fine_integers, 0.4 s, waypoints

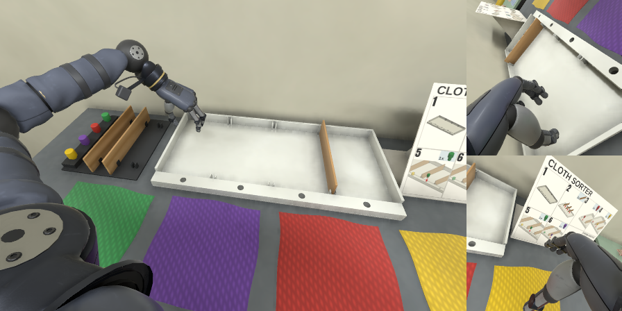R 527 -246 189, 0 0 -100, 100 0 0, 96, tips 15 -12 123, 21 106 124, 4 106 125, -13 107 122, -28 104 102. L 492 444 108, 13 8 -99, -34 94 3, 56, tips 15 -13 124, 24 -87 126, 6 -81 125, -10 -40 66, -22 -39 59. Base. Head 32 46. Camera 118 43 518, 59 37 -72, 53 -85 0
52659,-24595,18890,-22206,-22212,2,9600,1493,-1204,12306,2112,10564,12424,394,10632,12533,-1255,10668,12163,-2814,10436,10223,49205,44359,10786,-5074,29556,803,5582,1536,-1342,12445,2380,-8735,12585,603,-8112,12512,-983,-4008,6619,-2159,-3927,5933,0,0,0,5567,8021

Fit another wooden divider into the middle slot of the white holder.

52681,-24615,18862,-22209,-22212,6,9600,1492,-1200,12307,2112,10562,12425,393,10631,12533,-1256,10666,12164,-2814,10434,10224,45659,52165,10857,-5403,29567,684,4785,1530,-1591,12444,2356,-7940,12574,603,-7712,12519,-988,-3982,6645,-2142,-3942,5921,-3,0,0,5545,8019
